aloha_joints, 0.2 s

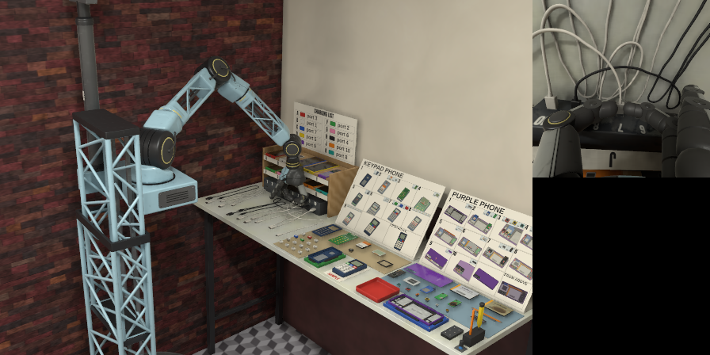R joints -35 65 -39 92 -113 -40 41, 805 138 32, 13 8 -99, -19 98 6, 7, tips 0 -18 158, 30 107 171, 0 13 160, -30 95 176. Torso joints 653. Camera -784 -1840 1063, 55 76 -34, 81 -58 1
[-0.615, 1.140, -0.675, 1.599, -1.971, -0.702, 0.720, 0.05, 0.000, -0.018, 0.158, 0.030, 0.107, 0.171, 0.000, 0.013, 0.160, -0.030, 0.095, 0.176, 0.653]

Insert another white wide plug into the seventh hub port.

[-0.614, 1.141, -0.677, 1.593, -1.973, -0.705, 0.725, 0.00, 0.000, -0.002, 0.149, 0.030, 0.108, 0.170, 0.000, -0.011, 0.145, -0.030, 0.095, 0.176, 0.653]
